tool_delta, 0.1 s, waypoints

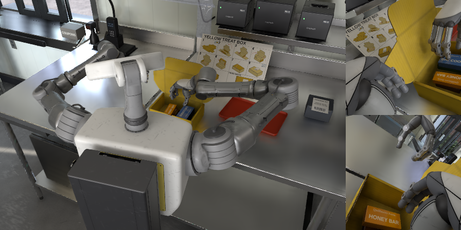R 19 857 1199, -15 98 12, -74 -19 65, 53, tips 13 16 134, 25 85 135, 7 85 135, -11 86 131. L -185 811 1298, 17 97 -17, -88 7 -48, 54, tips 13 -16 134, 25 -86 135, 7 -86 135, -11 -86 131. Base. Camera 973, -1 62 78, 100 1 0

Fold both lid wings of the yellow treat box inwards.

R489452475498509533499t500499500i500500500m500500500r500500500 L506492495505515470501t500501500i500500500m500500500r500500500 B500500500
